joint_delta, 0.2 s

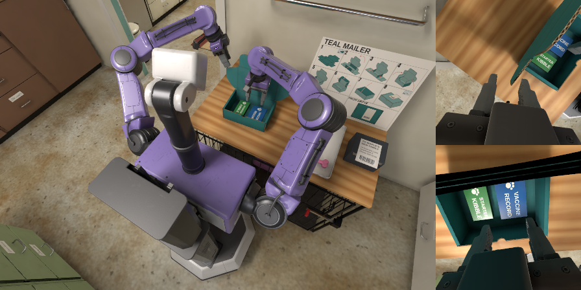R joints 136 7 55 81 -13 -92 75, 500 -4 129, 1 1 -100, 9 -100 0, 58. L joints 137 39 57 81 -21 -91 -4, 581 184 217, 22 -30 -93, -89 -46 -6, 38. Torso joints 437. Base. Camera -126 -226 798, 43 31 -85, 50 -86 -7

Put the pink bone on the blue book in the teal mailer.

R511643500608439479347497 L501500500500500499501500 B500500500
